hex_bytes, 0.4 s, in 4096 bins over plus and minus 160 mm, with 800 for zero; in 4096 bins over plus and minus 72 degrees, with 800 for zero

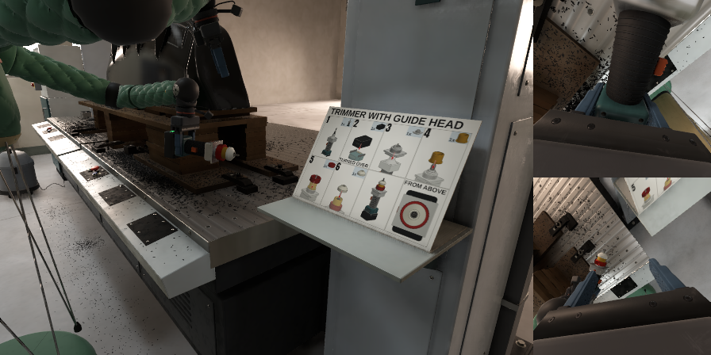R -124 -8 965, 26 96 15, 23 9 -97, 90. L -295 264 1165, -9 100 -4, -36 -7 -93, 64. Base. Camera 461, 0 30 95, 100 0 0

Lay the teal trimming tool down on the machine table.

8B8C529B17A082A82B2DB9EC84EB038637DE86E826800800800
